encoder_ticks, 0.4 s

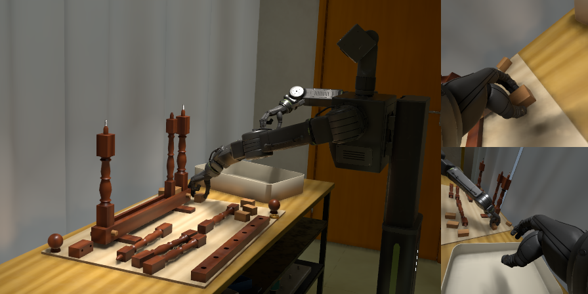R joints 104 83 -105 93 137 -55 -39, 493 -359 274, -1 40 -92, 77 59 25, 45, tips 13 11 105, 20 68 106, 5 68 106, -8 34 56, -18 33 50. L joints 71 -4 -99 43 43 -50 76, 666 -49 35, 5 -7 -100, -100 -7 -5, 34, tips 13 -15 105, 20 -61 105, 5 -62 105, -8 -33 55, -18 -32 50. Torso joints 745. Base. Camera -299 1967 658, 39 -90 -19, -91 -41 4
3232,2996,858,3107,3607,1417,1604,45,13,11,105,20,68,106,5,68,106,-8,34,56,-18,33,50,2860,2005,921,2540,2537,1482,2909,34,13,-15,105,20,-61,105,5,-62,105,-8,-33,55,-18,-32,50,745,0,0,2048

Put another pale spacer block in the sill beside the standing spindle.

3232,2996,858,3106,3607,1417,1604,45,13,11,105,20,68,106,5,68,106,-8,34,55,-18,33,50,2857,2003,922,2537,2532,1484,2911,22,12,-19,105,20,-55,105,5,-57,105,-8,-33,55,-18,-32,49,745,0,0,2048
